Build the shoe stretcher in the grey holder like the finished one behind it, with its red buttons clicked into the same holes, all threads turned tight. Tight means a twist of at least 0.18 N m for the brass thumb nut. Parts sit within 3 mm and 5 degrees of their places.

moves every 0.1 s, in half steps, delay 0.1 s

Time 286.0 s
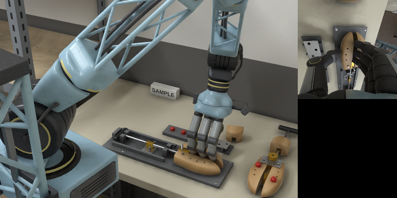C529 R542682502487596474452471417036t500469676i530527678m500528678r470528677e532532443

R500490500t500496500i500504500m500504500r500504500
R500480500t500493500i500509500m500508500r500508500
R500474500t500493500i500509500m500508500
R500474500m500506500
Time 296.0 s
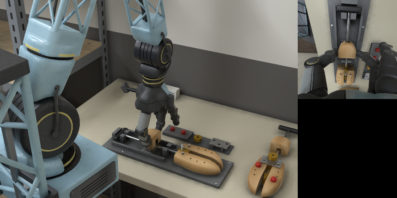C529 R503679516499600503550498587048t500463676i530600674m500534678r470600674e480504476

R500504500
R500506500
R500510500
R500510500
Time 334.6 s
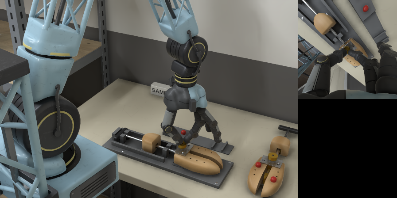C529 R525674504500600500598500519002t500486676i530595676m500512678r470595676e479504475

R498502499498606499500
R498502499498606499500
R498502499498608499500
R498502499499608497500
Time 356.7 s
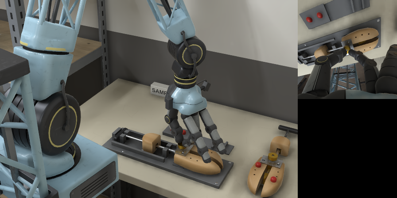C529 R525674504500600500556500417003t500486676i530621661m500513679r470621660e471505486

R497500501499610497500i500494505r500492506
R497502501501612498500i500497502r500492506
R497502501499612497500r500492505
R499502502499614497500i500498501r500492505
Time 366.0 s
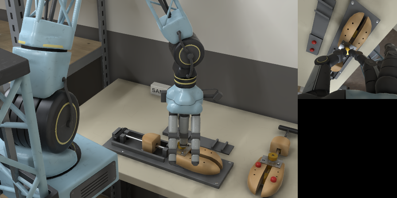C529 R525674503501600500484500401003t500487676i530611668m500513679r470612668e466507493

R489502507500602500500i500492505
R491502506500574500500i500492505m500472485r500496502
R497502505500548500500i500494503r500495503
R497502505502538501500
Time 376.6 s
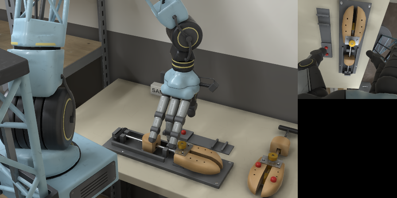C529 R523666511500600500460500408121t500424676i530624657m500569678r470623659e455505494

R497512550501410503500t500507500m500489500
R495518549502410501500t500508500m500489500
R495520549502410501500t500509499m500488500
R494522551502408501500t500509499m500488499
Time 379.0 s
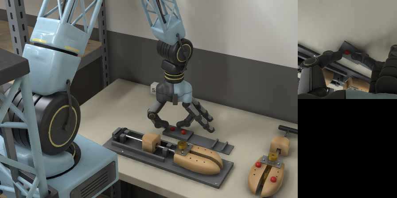C529 R520691542500600501600500501024t500474657i530625657m500521659r470620661e480518508

hold
R500502500r500505496
Ri500503497
Ri500503497r500503497
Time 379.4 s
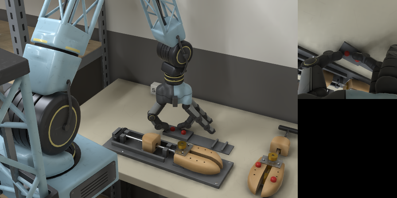C529 R520692542500600501600500501026t500474658i530622659m500523660r470622659e481519509

hold
Rt500504500i500502498m500497500
Rt500505500m500495500
hold
Rt500504500m500495500
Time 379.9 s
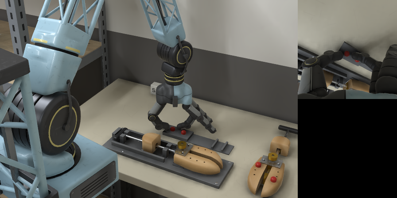C529 R520692542500600501600500501021t500477658i530622660m500521660r470625656e481520509

Rm500495500
Rt500503500m500495500
Rt500503500m500495500
Rt500504500m500495500
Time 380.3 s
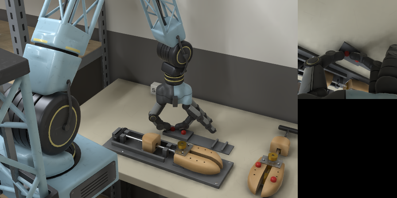C529 R520692542500600501600500501012t500480658i530622660m500515660r470625656e481520509

Rt500504500m500495500
Rt500502498i500502498m500495497r500497502
Ri500500499r500494505
Rt500505497i500499501m500492495r500494505
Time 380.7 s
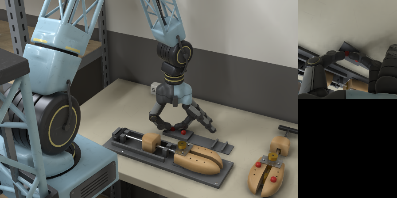C529 R520691542500600501600500501008t500482659i530621660m500513661r470624657e481519509

Ri500499501m500492496r500495504
Rt500506497m500491496r500495504
Rt500507497i500499500m500490495r500494504
R500498500
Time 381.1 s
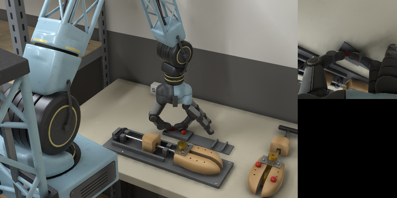C529 R520692542500600501600500501008t500481658i530619662m500513660r470618662e481519509

R500486500t500508496i500499501m500488494r500495504
R503474495500498500500i500494504
R518462471500482500500i500493505m500487493r500496503
R535458444500464500500t500509495i500496503m500486492
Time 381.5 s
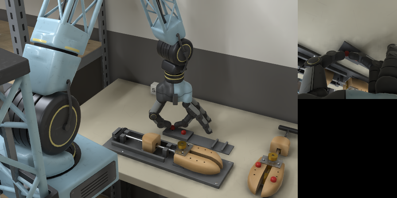C529 R520689542500600501600500501008t500482658i530617664m500513661r470612667e480518507

R548458424500448500500i500495503m500485492r500497502
R551462416499442502500
R553466413499438502500t500510494m500484490r500497502
R554470411499438502500t500511494i500497502m500483490r500497502
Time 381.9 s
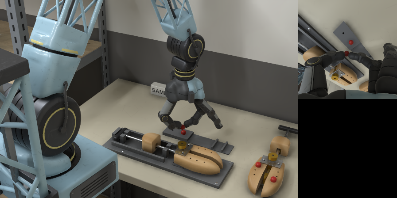C529 R528681529501600501594499533008t500482659i530609669m500513661r470609669e484512493

R554474411499440502500
R552480415499442502500t500512493i500496502m500482489r500497502
R550488421498444499500
R544496426498448499500i500497502m500481488r500497501
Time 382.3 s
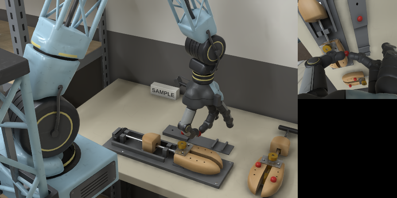C529 R539676512500600501572500569008t500482659i530606671m500513661r470606671e490508478

R532512447498462499500t500513492i500498501m500480487
R518524469500480500500i500497502m500479487r500497501
R508522488500492500500
Rt500514491i500497501m500478485r500497502
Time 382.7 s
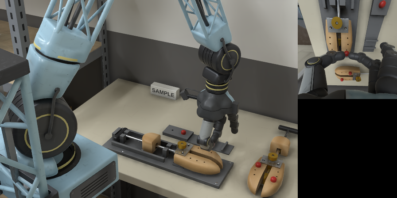C529 R546677500500600501551499586008t500482659i530602673m500513661r470602672e496509471

hold
Rt500515491i500497501m500477485r500496502
Rt500516490i500498501m500476484
Ri500497502m500476483r500497501
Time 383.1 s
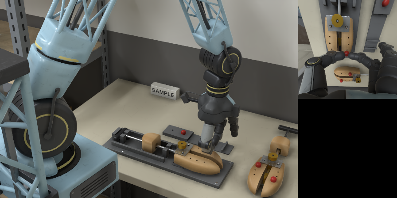C529 R546679500500600501550499587008t500482659i530599674m500513661r470599674e497510471

R498502503
R498504503502500501500i500498501r500498501
R498508503
R500510500
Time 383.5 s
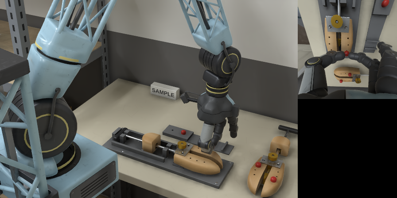C529 R546679500500600501550499587008t500482659i530596676m500513661r470596675e497510471

R500510500
R500506500
R500504500
R500504500
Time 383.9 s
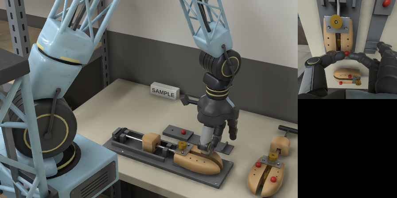C529 R546681500500600501550499587008t500482659i530595676m500513661r470595676e499511471

R500506500
R500506500
R500506500
R500506500
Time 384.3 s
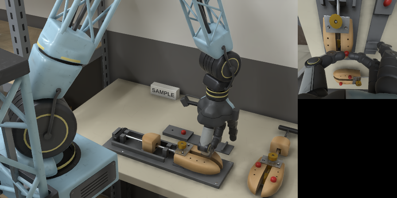C529 R546682500500600501550499587008t500482659i530595676m500513661r470595676e499511472

R500506500
R500506500
R500500500
hold
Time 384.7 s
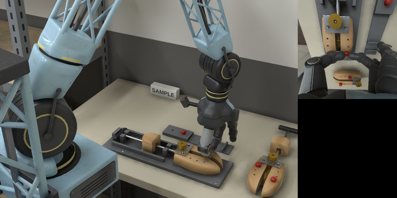C529 R546682500500600501550499587008t500482659i530595676m500513661r470595676e500512472

hold
hold
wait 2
R500508500
R500516500t500517489i500499500m500474482r500499501
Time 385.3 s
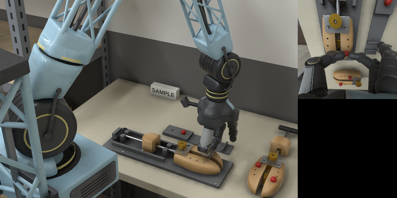C529 R546682500500600501550499587008t500482659i530595676m500513661r470595676e500512472

R500520500
R500524500
R499526502
hold
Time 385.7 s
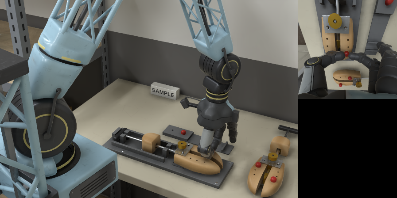C529 R546683500500600501550499587009t500481657i530594676m500513659r470595677e501512473

R500516500
R498506499
R498500499
R498494499
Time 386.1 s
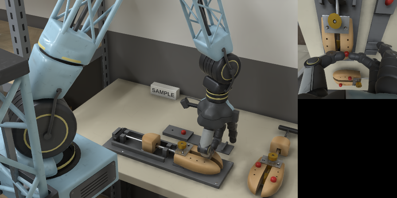C529 R546683500500600501550499587008t500481658i530594676m500513659r470594677e501512473

hold
hold
hold
R499496502t500509495m500486492
Rt500500499m500499500
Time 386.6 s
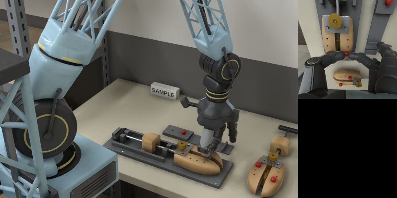C529 R546683500500600501550499587008t500482659i530594676m500513660r470594677e500512472

Rt500499500m500501500
R500496500
Rt500498500m500502499
R500496500t500497500i500509496m500504500r500509496
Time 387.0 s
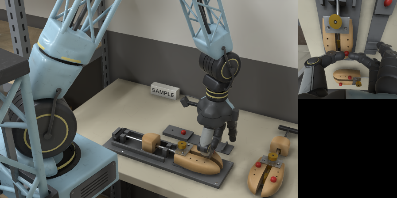C529 R546682500500600501550499587009t500481659i530594676m500513661r470594677e500511472

R500490500t500495500i500516492m500507500r500517491
R497480505t500493499i500521488m500509500r500521487
R488470526t500495500i500519488r500518487
R475468555t500497500i500514489r500512491
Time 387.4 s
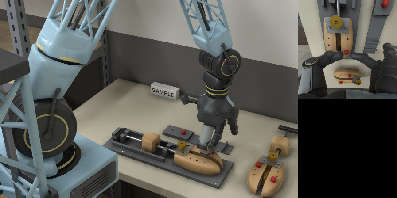C529 R545679501500600501550499587022t500476658i530612667m500521660r470612667e498510471

R462484582i500509493r500509493
R456502600r500506495
R452520605i500503497
R452526605
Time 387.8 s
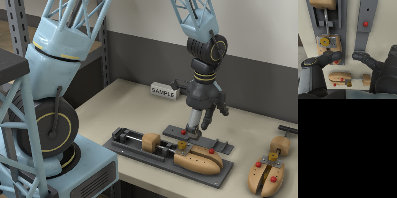C529 R538677518500600501550499587026t500474658i530624657m500523660r470623658e492509477

R454530594500500500500i500501499r500503497
R463532581i500503497
R473532554i500503497
R487530532i500504496
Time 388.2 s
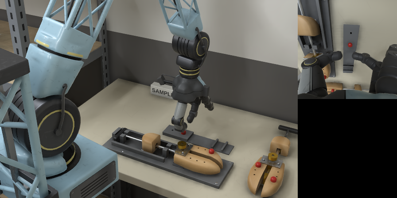C529 R530683536500600500550500586027t500474658i530621660m500523660r470622659e491514491

R494518513
R498508503
hold
hold
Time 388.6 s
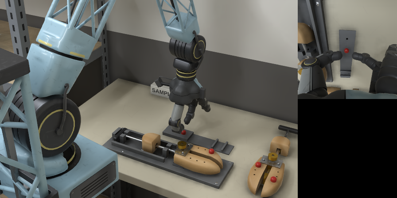C529 R528686539500600501550500586027t500474658i530621660m500523660r470622659e493517495

hold
R501508498501500498500
R502516497
R501522498
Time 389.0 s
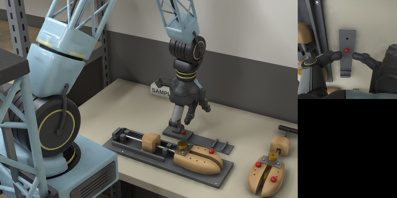C529 R529687538500600501550499586027t500474658i530621660m500523660r470622659e493517495

R501522498
R500518500
R500514500
hold
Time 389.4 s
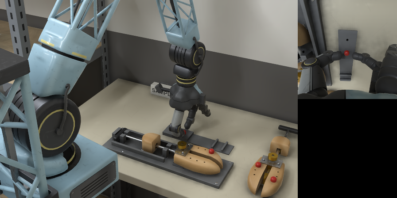C529 R529691538500600501550499586027t500474658i530621660m500523660r470622659e495519498

hold
hold
Rt500504500i500504496m500496500r500502498
Rt500506500m500495500
Rm500495500
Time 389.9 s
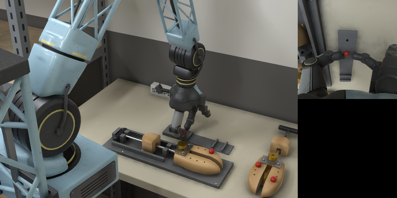C529 R529692538500600501550499586023t500475658i530621660m500522660r470622659e495520498

Rt500504500i500504496m500495500r500503497
Rt500503500m500495500
Rt500503500m500495500
Rt500504499m500495500
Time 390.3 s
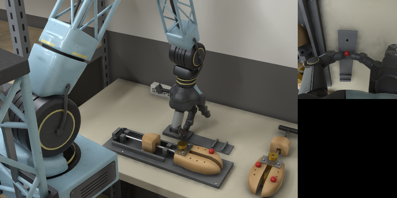C529 R529692538500600501550499586013t500480659i530620661m500516660r470621660e495520498

Rt500504499m500495500
Rt500502498i500504496m500496498r500503497
Rt500502498i500503498m500495497r500502499
Rt500504498i500502498m500493496r500501499
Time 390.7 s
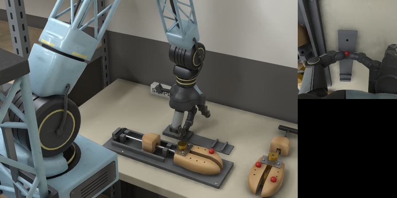C529 R529692538500600501550499586009t500481658i530620661m500513661r470621661e495520498

Ri500501499m500494497r500500499
Ri500499501r500497502
Ri500496503m500493496r500495504
Rt500505497m500492496r500495504
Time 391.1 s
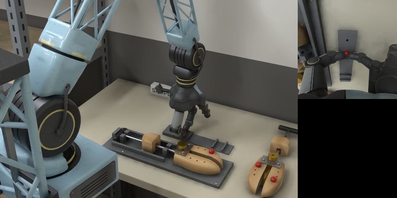C529 R529692538500600501550499586008t500481658i530621660m500513660r470620661e495520498

R500498500t500506497m500491495r500495504
R500486500i500496503m500490495r500496503
R500470493i500495504r500496503
R500448467t500507496i500495504m500489494
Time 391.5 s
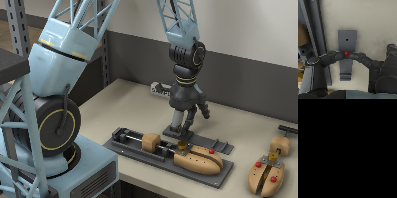C529 R529690538500600501550499587008t500481658i530616664m500513660r470614665e495519498

R501434434t500508496m500488494r500497502
R505430406
R505440387499500502500t500509495m500487492r500497502
R506454378
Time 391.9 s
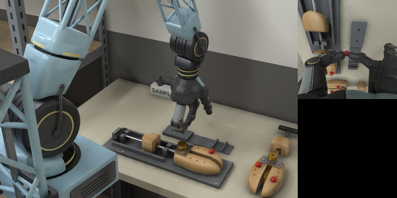C529 R529677524501600502550498587008t500482659i530612667m500513661r470611667e489510485

R506468376i500499501m500485491r500496502
R504490382
R502512397t500511494m500484490r500497502
R502532433496500502500i500501499m500483490r500498502
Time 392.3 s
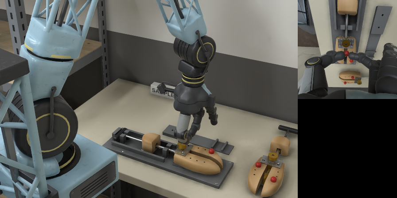C529 R530673500500600502550498587008t500482659i530611668m500513660r470607670e483503469

R500540467
R501530491t500512493i500501499m500482489r500497502
Ri500497502m500481488r500498501
hold
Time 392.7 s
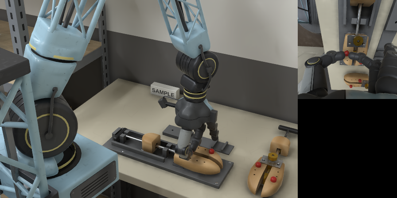C529 R530679493499600500550500587008t500482659i530612667m500513660r470605672e489505468

Rt500513492i500495503m500480487r500498501
hold
R501500503501500498500t500514491i500497502m500478486r500497501
R502500504i500496502r500497502
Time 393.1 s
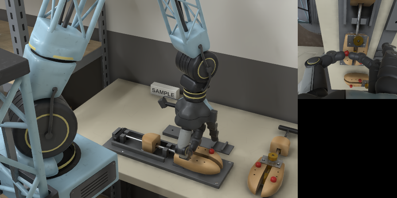C529 R530679493500600500550500587008t500482659i530607670m500513660r470603672e489505468

R502502504t500515491i500496502m500477485r500496502
R502506501
R500510500t500516490i500495502m500476484r500497501
R500510500502500501500i500495502r500497501
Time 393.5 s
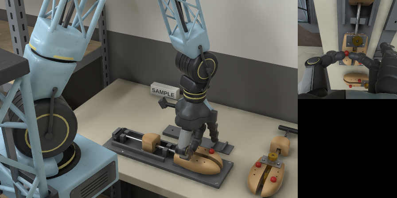C529 R530680494500600501550499587008t500482659i530602673m500513660r470599675e489506469

Ri500494503r500497501
R500504500
R500504500
R500506500
